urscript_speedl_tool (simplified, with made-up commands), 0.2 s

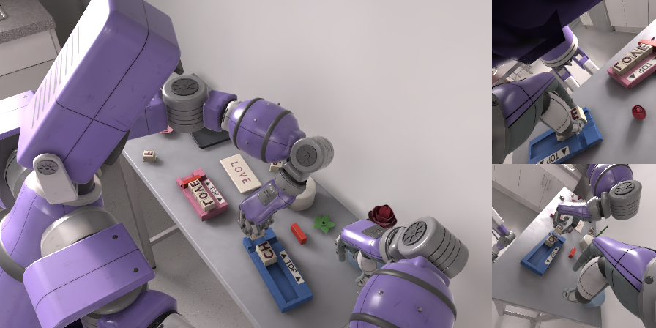R 201 706 423, -1 100 0, -45 0 89, 24, tips 15 20 124, 15 75 125, 6 43 74, -10 40 66. L 33 775 561, 0 100 0, 90 0 44, 12, tips 15 -28 124, 15 -66 125, 7 -45 62, -10 -43 56. Base. Camera 1718, 1 72 70, 100 -1 0

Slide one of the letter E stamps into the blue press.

right: speedl(in_tool([0.000, 0.000, 0.000, 0.00, 0.00, 0.00]), a=5)
right: rq_move(191)
right: set_thumb([0.000, 0.000, 0.000])
right: set_index([0.000, 0.000, 0.000])
right: set_middle([0.000, 0.000, 0.000])
right: set_ring([0.000, 0.000, 0.000])
left: speedl(in_tool([0.003, 0.000, 0.010, 0.00, 0.00, 0.00]), a=5)
left: rq_move(255)
left: set_thumb([0.000, 0.000, 0.000])
left: set_index([0.000, 0.000, 0.000])
left: set_middle([0.000, 0.000, 0.000])
left: set_ring([0.000, 0.000, 0.000])
set_base([0.000, 0.000, 0.00])
